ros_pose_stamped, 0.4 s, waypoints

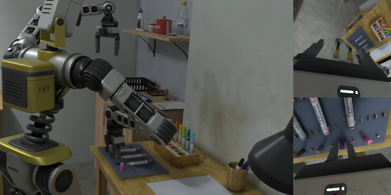R 270 -138 781, 7 -5 -100, -53 -85 0, 26. L 487 129 1200, 0 0 -100, 0 -100 0, 110. Base. Camera -841 -1046 1400, 80 55 -23, 58 -81 6
right_pose: {position: {x: 0.2698, y: -0.1376, z: 0.7810}, orientation: {x: 0.960, y: -0.276, z: 0.040, w: 0.014}}
right_gripper: {position: 0.0263}
left_pose: {position: {x: 0.4875, y: 0.1288, z: 1.1998}, orientation: {x: 1.000, y: 0.000, z: 0.000, w: 0.000}}
left_gripper: {position: 0.1100}
base: {forward: 0.0000, left: 0.0000, turn_left: 0.000}

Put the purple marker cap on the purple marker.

right_pose: {position: {x: 0.2700, y: -0.1378, z: 0.7807}, orientation: {x: 0.960, y: -0.276, z: 0.041, w: 0.013}}
right_gripper: {position: 0.0003}
left_pose: {position: {x: 0.4874, y: 0.1288, z: 1.1998}, orientation: {x: 1.000, y: 0.000, z: 0.000, w: 0.000}}
